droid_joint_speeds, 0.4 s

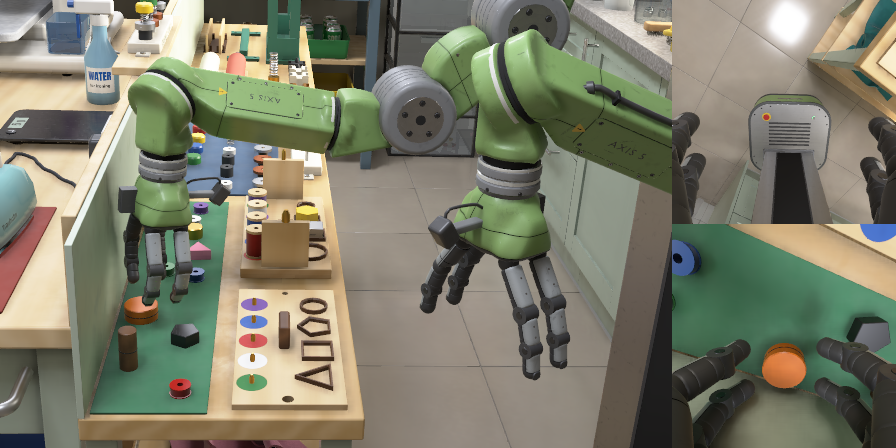R joints 27 16 20 64 143 116 34, 538 -419 50, 10 -2 -100, 15 99 0, 51, tips 18 -33 146, 18 33 146, -18 33 147, -18 -33 147. L joints -28 -36 83 66 121 147 -121, 387 38 162, 0 0 -100, 0 -100 0, 126, tips 18 74 147, 18 -74 147, -18 -74 147, -18 74 147. Torso joints 763. Base. Camera 1023 626 636, -55 -74 -40, -81 58 4

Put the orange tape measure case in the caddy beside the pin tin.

[0.00, 0.02, -0.01, -0.02, 0.02, -0.03, 0.04, 0.60, 0.000, 0.000, 0.000, 0.000, 0.000, 0.000, 0.000, 0.000, 0.000, 0.000, 0.000, 0.000, 0.00, 0.01, 0.00, -0.01, 0.00, 0.00, 0.00, 0.00, 0.000, 0.000, 0.000, 0.000, 0.000, 0.000, 0.000, 0.000, 0.000, 0.000, 0.000, 0.000, 0.000, 0.000, 0.000, 0.000]
